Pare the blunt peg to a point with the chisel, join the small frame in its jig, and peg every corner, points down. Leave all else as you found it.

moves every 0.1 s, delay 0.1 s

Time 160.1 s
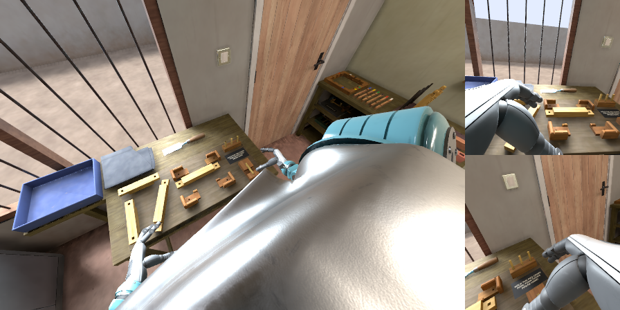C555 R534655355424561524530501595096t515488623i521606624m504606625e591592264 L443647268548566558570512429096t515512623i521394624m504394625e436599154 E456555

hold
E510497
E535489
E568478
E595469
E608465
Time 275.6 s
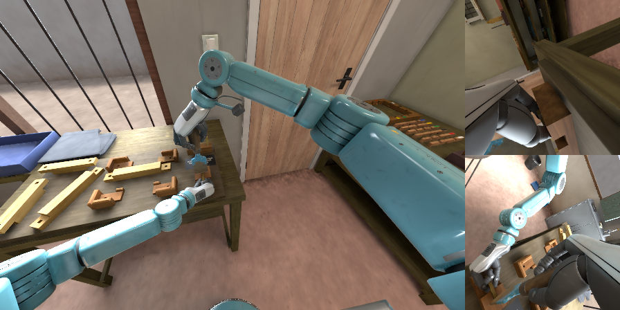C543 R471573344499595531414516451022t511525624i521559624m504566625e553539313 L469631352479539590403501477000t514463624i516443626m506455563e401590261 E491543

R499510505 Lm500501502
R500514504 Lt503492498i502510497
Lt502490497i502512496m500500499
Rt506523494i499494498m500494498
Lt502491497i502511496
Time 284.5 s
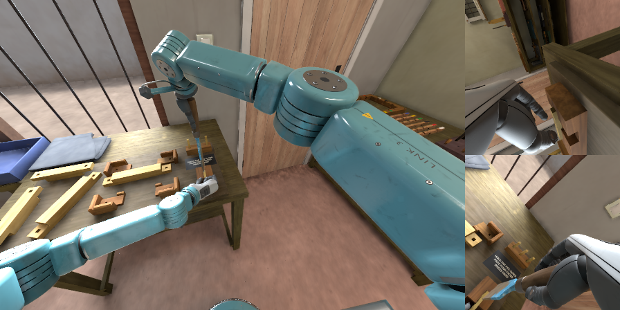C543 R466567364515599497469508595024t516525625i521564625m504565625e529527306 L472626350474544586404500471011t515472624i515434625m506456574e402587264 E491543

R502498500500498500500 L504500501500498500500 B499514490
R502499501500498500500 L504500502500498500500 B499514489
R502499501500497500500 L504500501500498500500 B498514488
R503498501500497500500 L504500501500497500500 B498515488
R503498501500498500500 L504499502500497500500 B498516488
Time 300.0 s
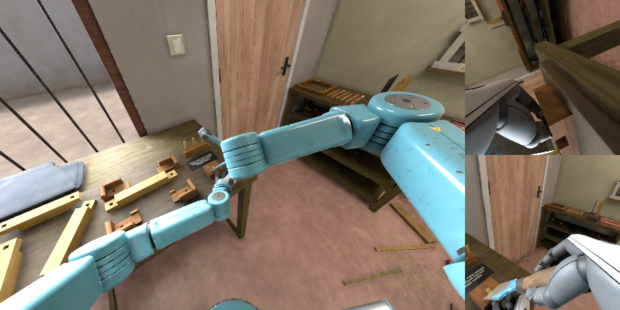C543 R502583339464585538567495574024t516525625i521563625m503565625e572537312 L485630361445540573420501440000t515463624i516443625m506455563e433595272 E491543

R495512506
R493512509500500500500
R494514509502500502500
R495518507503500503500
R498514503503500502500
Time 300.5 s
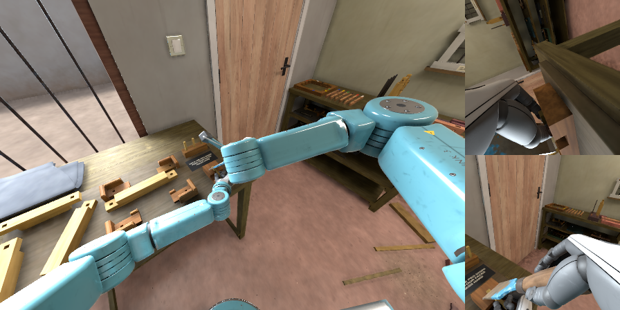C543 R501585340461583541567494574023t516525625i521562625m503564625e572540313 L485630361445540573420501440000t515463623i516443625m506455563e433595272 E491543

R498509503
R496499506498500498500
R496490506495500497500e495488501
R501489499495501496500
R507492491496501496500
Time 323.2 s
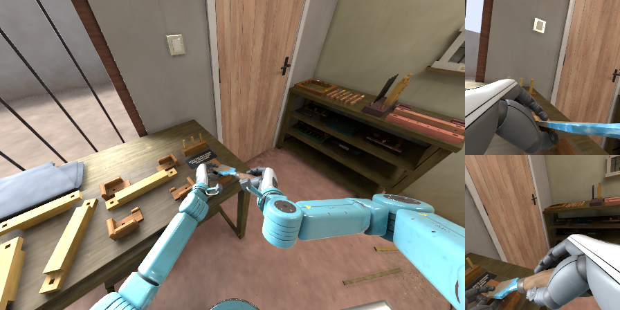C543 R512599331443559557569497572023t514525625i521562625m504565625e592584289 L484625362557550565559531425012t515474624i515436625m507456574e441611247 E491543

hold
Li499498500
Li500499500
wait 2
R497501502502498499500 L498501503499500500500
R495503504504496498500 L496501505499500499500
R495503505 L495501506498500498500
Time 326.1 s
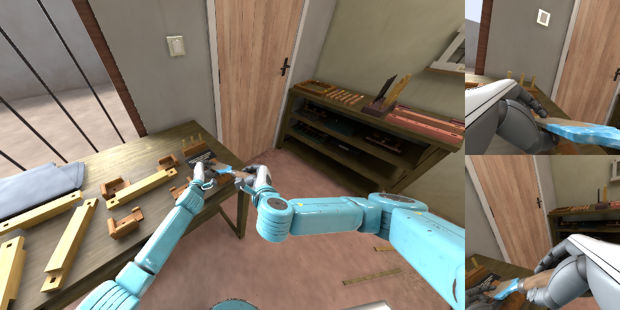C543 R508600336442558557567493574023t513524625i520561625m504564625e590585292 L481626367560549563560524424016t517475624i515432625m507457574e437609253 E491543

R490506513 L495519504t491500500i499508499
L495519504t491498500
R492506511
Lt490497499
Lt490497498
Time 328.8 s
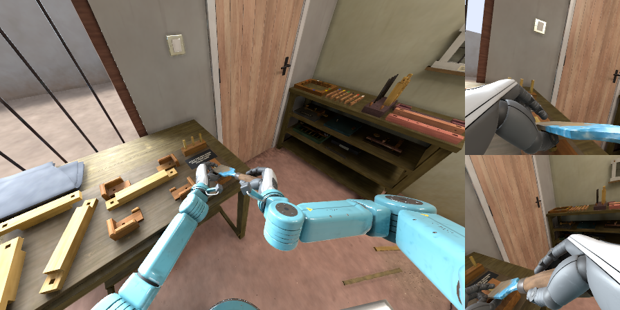C543 R511599331443560556566493575023t513524625i521561625m504565625e593584289 L484624362556550566559531426014t515474625i515433625m507456574e441611246 E491543

L490498492503500502500t500497500i500501500m499500500
L486497489504500503500t501493498i501506499m500500499
L483495486505501505500t500490497i501509498m500500497
R500498500 L483494486505501508500t499503501i499498501m500500501
R498493503498500498500 L486494487504502511500t500506501
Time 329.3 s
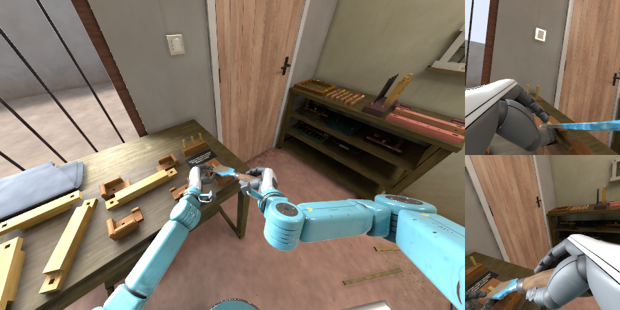C543 R511599330442560556566494575023t514524625i521562625m504564625e593584289 L477622356554550568556539427000t515465622i516442623m506457572e435612241 E491543

R495488507495500496500 L490495489502503513500t500508502
R493486509494500495500 L494495491501503516500
R492485509494500495500e484489516 L496495492501504518500i500499500
R492485509494500495500e484488516 L498495492500504519500
R492486510494500495500e484489515 L498495493500504520500t500499500
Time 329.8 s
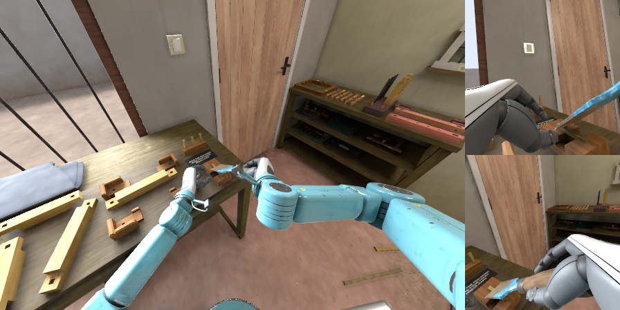C543 R509594334447569550566496575023t514524625i521562625m504565625e588581294 L473620351542561568539555426012t515473625i515435626m506456575e424612239 E491543

R492487510494500495500e483490513 L499495493500505520500
R492486510494500496500e483490512 L499496493500505519500
R491486511494500496500e483489512 L499496493499504519500
R491487511494500495500 L499496493499504520500
R491488511494500495500 L499495493500504520500
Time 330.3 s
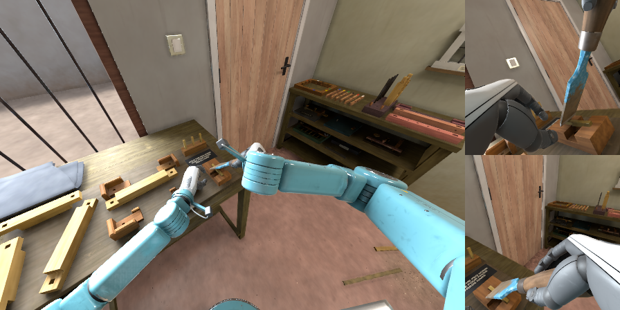C543 R504587339454578541565499576023t514524625i521562625m504565625e579575302 L471618347523573565512564424011t515472625i515435625m506456575e414607243 E491543

R491488511495500496500 L500497494500505519500e487489511
R491488512495500496500 L502498495500505519500e489489513
R491488512494500495500e483483511 L503499497500504519500
R490489512494500495500e484479511 L504500499500504520500
R490490512494500495500e485478510 L505501500500504520500
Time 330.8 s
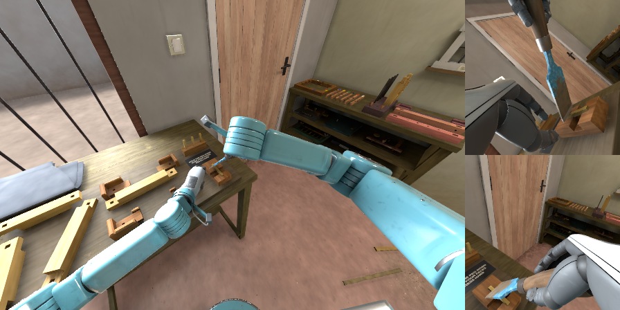C543 R500582345462587532565501576023t514524625i521562625m504565625e570568307 L471617345501577564483563425011t515472625i515435625m506456575e409602249 E491543

R490490512495500496500e485480508 L506502500499504519500
R490491513495500496500t501524493e484481507 L506502500499505519500
R490491513494500496500e484479506 L505501500500505519500
R490491513494500495500e485475506 L505502500500504519500
R490492513494500495500e484473505 L506502500500504519500
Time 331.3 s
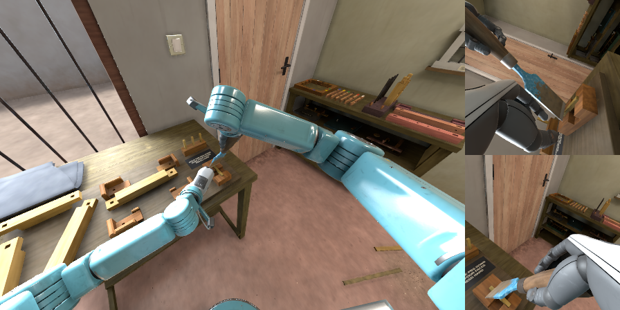C543 R495578351470593522566504575023t513524625i521562625m504565625e562558311 L473618345479573565456552427011t515472625i515435625m506456575e410599256 E491543

R489492513494500495500e483473504 L506503500500504520500
R489493514494500496500e481474503 L506503502500504520500
R489494514494500496500e481475501 L507504503499504519500
R489494514494500495500e479475499 L509506506499504519500
R490495513495499495500e479478498 L511507509500505519500
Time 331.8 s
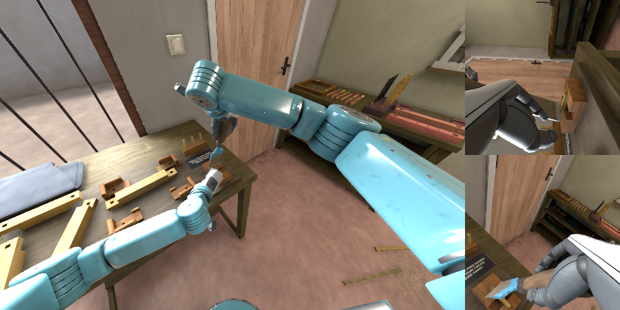C543 R489574358478597510566507575023t513524625i521562625m504565625e552544313 L476619346459562567435532431011t515472625i515435625m506456575e413596263 E491543

R494497508e486487499 L512509512500505519500
R498499503e495495500 L514509514500504519500
L514509513500504518500
L512508511500504516500
L508506509499503511500
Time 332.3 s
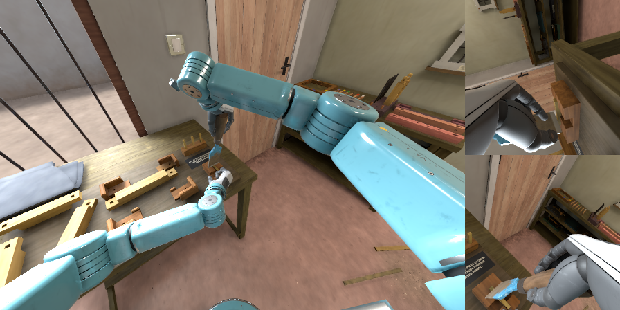C543 R487573361482598507566507575023t513524625i521561625m504565625e546537312 L482623353446546571423508436011t515472625i515435625m506456575e423593271 E491543

R500500500500501500500 L505504506500502507500
L503502503500501504500
hold
hold
hold
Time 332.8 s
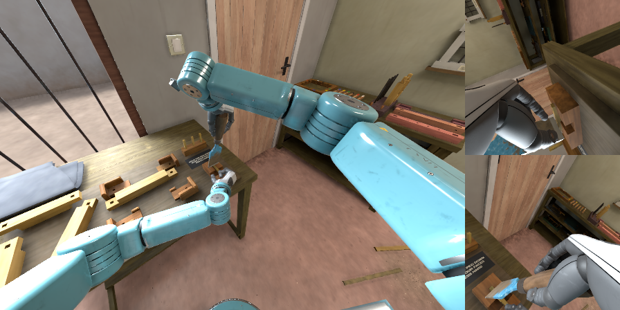C543 R488573361482598507567507574023t513524625i521562625m504565625e546538312 L484624355443540572421500438011t515472625i515435625m506456575e428592274 E491543

Rt500520494i500491497m500494497
R499500501t500517496i500493498e499495500
Rt500516496i500494498m500495498e499493500
R500501501t500514496i500495498
R501501500502500502500t500514497m500496499
R501501499504500505500t500513497i500496499
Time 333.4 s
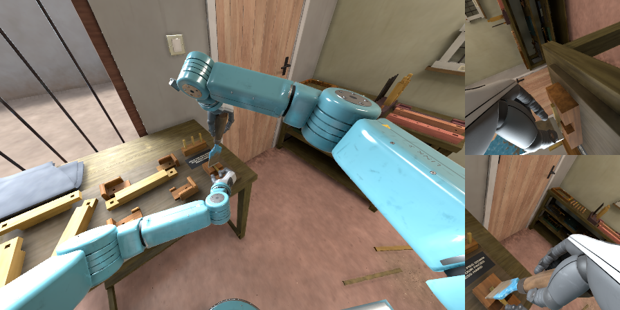C543 R487573361482598507567507574024t513524625i521562625m504565625e547536312 L484624355444541572421500438011t515472625i515435625m506456575e428592274 E491543

R501500499505500506500t501512497
R500499499505501505500e511500501
R500498499505501505500
R501497499504500504500
R501498500t500511498m501496498
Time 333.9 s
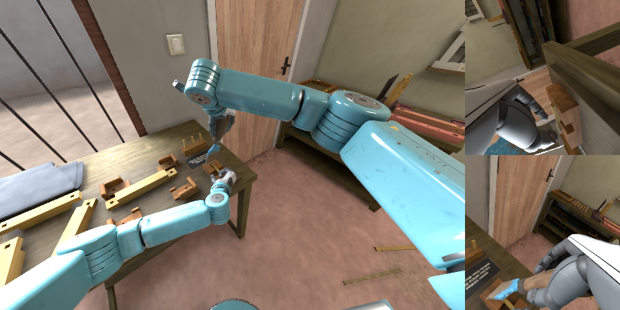C543 R487574361473595515566507574025t513524624i521562625m504565625e552537313 L484624355444541572421500438011t515472625i515435625m506456575e428592274 E491543

R500498500501500501500
hold
hold
hold
R500497499501501500500t502517496i499493498m500494498 L497501507497500497500
R498495498501501499500t503524493i499489496m500492497 L493503514494500495500
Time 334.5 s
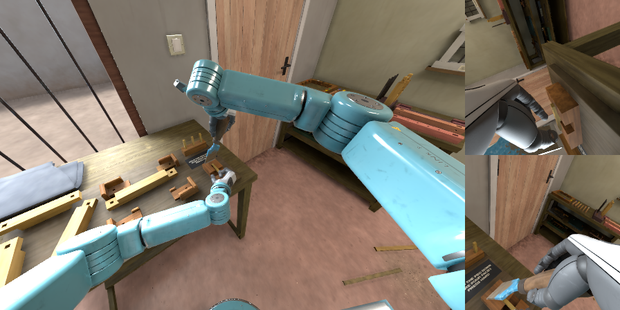C543 R487574361472595516566507575025t512524625i521562625m504565625e553538313 L484624355444541572421500438011t515472625i515435625m506456575e428592274 E491543

R498493498500501499500 L490503518492500494500
R499492499t503525493i500487496m501490497 L493502518493500494500
R501491500500500500500 L501501516
R501492500i499488496e499490500 L510502512498500499500
R501494499500500500500 L509507507
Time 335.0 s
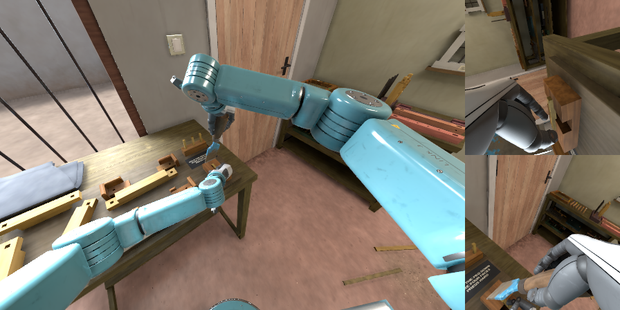C543 R487571360474595516567506574023t512524625i522561625m504565625e551536313 L481626363447553567422500438011t515472625i515435625m506456575e428588277 E491543

L505512503
L504510503
L505503505
R500498500 L504498504
L502496502
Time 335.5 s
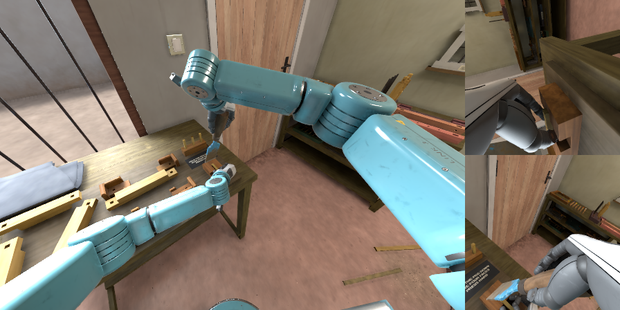C543 R487570360474595515567506574023t512524625i521561625m504565625e551534313 L485629366447553566422500438011t515472625i515435625m506456575e433588278 E491543

L502496501
L502496502
L502496502
L503497502
L503497502
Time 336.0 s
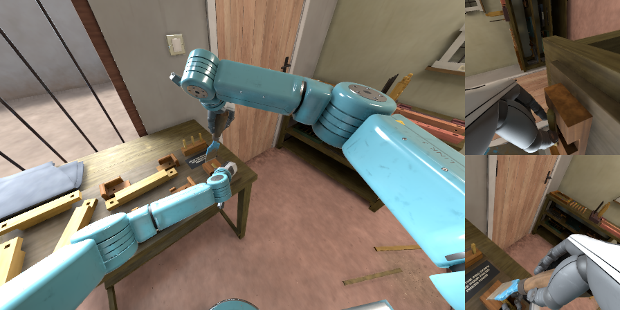C543 R487570360474595515567506574023t512524625i521561625m504565625e551534313 L486628367447553566422500438011t515472625i515435625m506456575e434587278 E491543

L503498503
L504498503
L504499503
L503500503t501498499
L502500502t501498499e502496502
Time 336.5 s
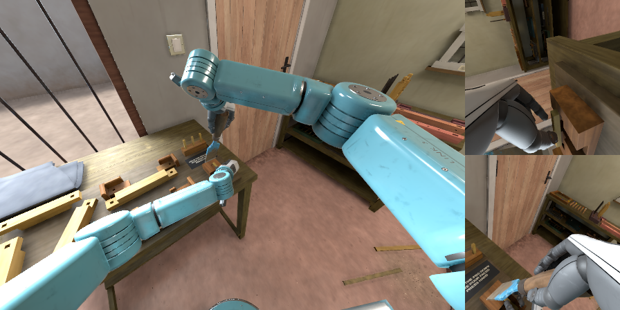C543 R487570360474595515567506574023t512524625i521561625m504565625e551534313 L488626368447553566422500438012t514473625i515435625m506456575e437586279 E491543

L501498499
L499496497
L495496494
L492499493t500501501
L494504495
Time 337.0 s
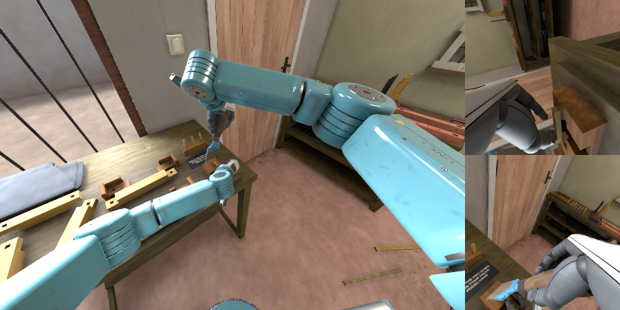C543 R487570360474595515567506574023t512524625i521561625m504565625e551534313 L487625368447553566422500438010t515471624i515435625m506456575e435586280 E491543

Rt504525493 L497508498
hold
hold
hold
L500500500
hold
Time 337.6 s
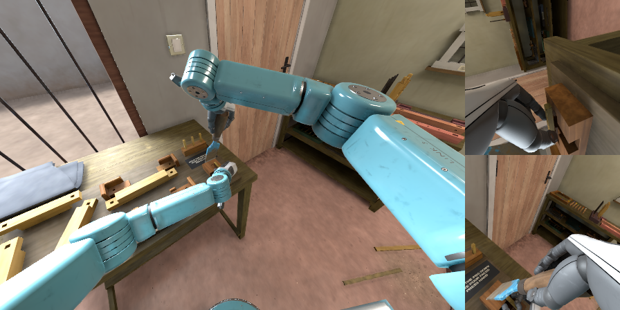C543 R487570360474595515567506574023t513524625i521561625m504565625e551534313 L486628367447553566422500438011t515472625i515435625m506456575e434587279 E491543

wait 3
L501502501
L502504502
R501498500 L502505501
L501504500
hold
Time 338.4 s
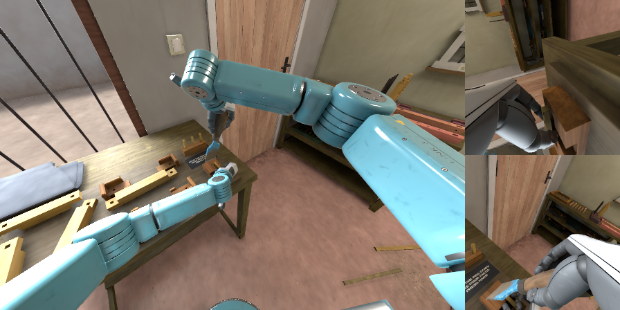C543 R487570360474595515567506574023t513524625i521561625m504565625e551534313 L486629367447553566422500438011t515472625i515435625m506456575e435587278 E491543

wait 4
L500499499
hold
hold
L500500500
hold
hold
Lt500494500i500505500
hold
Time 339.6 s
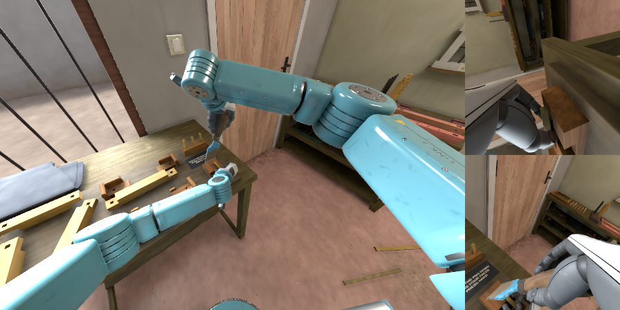C543 R487570360474595515567506574023t513524625i521561625m504565625e551534313 L486629367447553566422500438011t515472625i515435625m506456575e435588278 E491543

Lt500494500i500506500
Lt501496499i501504499
Lt501490497i502510497m500500497
Lt500499500i500501500m500500499
Lt500498500i500502500
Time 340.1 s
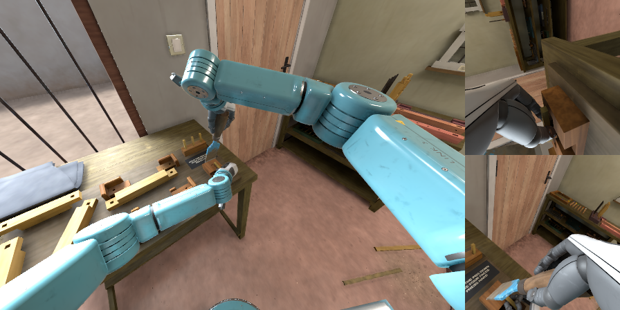C543 R487570360474595515567506574023t513524625i521561625m504565625e551534313 L486629367447553566422500438000t515464624i516442625m506456574e435588278 E491543

Lt501494498i501506498m500500499
L498499499503500497500t501490497i502510497m500500497
L495498497507500492500t501494498i501506498
L493499495509500488500m500500497
L493500494510500487500t500496499i500504499m500500497
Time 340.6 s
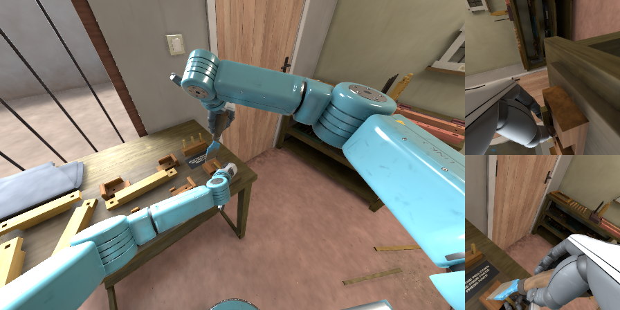C543 R487570360474595515567506574023t513524625i521561625m504565625e551534313 L485629367450553569422507438000t515463624i517443625m506456571e433589277 E491543

L495501495508500490500i500503499m500500497
L497502498505500495500t500497499
L498501499i500502499
L498501499t500498500m500500501
L498501499t501498500
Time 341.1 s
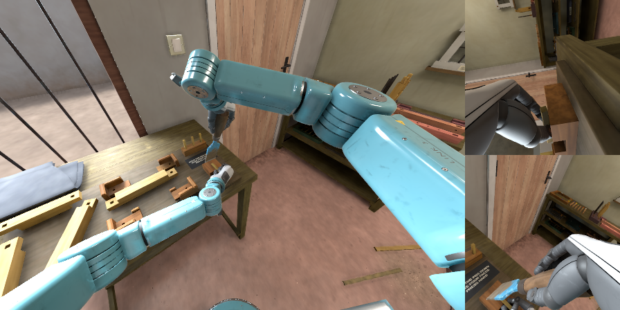C543 R487570360474595515567506574023t513524625i521561625m504565625e551534313 L484629365458551575424525440000t515464624i516442625m506456567e429594272 E491543

L497501499t501497499i501505499
L498501499497500503500
L500501500493500509500t501499500i501505499
L501501502490500513500i500504499e506485515
L501502502490500513500
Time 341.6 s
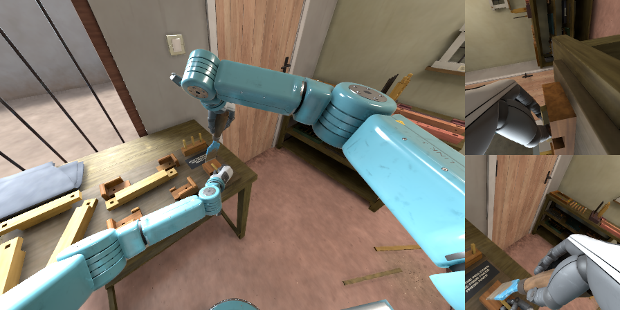C543 R487570360474595515567506574023t513524625i521561625m504565625e551534313 L483630365455552572423518439000t515463624i516441626m506456569e429593273 E491543

L501502501492500510500t500499500i500503499m500500501
Lt500500499
Li500502500m500500502
Lt500501500i500501500m500500502
Rm500490496 Lt500499500i500502499m500500502
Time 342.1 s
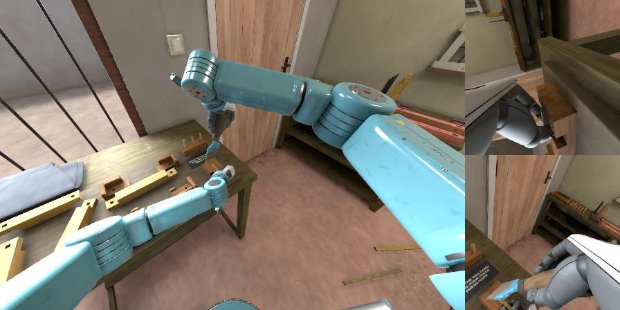C543 R487570360474595515567506574023t513524625i521561625m504565625e551534313 L483630365448553567421500438000t515464624i516442626m506456570e432589277 E491543

R501499498 Lt500497500i500503499m500500501
R505501493503498501500e511497501 Lt500499500i500501500m500500499
R509504487505497501500e520495501 Lt500501499i500499500
R512506485505498502500e521499501 L500500500502500502500t500502500i500499500
R513507484504499503500e520503501 L501499500504500503500t500503500i500498500
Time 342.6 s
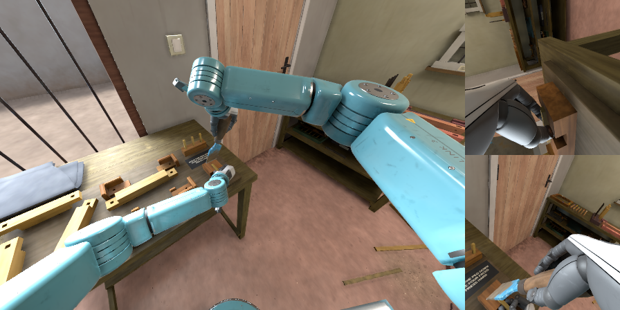C543 R490571357473595519565504576023t513524625i521561625m504564625e556533313 L483630365447553567421500438001t515465624i516441626m506456570e431589277 E491543

R512507484504500503500e520505500 L502499499505500504500t500503500i499497500
R512508484504500503500e519505499 L502499498505500504500t500506500i499493500m500500501
R512507485504500503500e518507499 L502499498505501504500t500504500m500500502
R512507486504500503500e516508499 L503500498505501503500i500496500
R507504491e510505499 L502500499503500502500i500499500m500500502
